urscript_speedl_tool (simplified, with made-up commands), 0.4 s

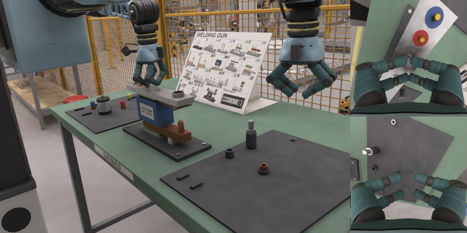R 253 216 663, 0 100 0, 81 0 -59, 18, tips 19 -17 109, 19 17 109, -19 17 109, -19 -16 109. L -89 233 941, 0 100 1, 42 0 91, 4, tips 19 10 109, 19 -10 108, -19 -6 108, -19 7 108. Base. Camera 381, -3 33 94, 100 9 0

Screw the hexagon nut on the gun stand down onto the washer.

right: speedl(in_tool([0.000, 0.000, 0.000, 0.00, 0.00, 0.00]), a=5)
right: rq_move(214)
right: set_thumb([0.000, 0.000, 0.000])
right: set_index([0.000, 0.000, 0.000])
right: set_middle([0.000, 0.000, 0.000])
right: set_ring([0.000, 0.000, 0.000])
left: speedl(in_tool([0.017, -0.037, 0.000, 0.01, 0.00, 2.24]), a=5)
left: rq_move(255)
left: set_thumb([0.000, -0.003, -0.003])
left: set_index([0.000, 0.006, -0.003])
left: set_middle([0.000, 0.005, -0.003])
left: set_ring([0.000, -0.007, -0.005])
set_base([0.000, 0.000, 0.000])
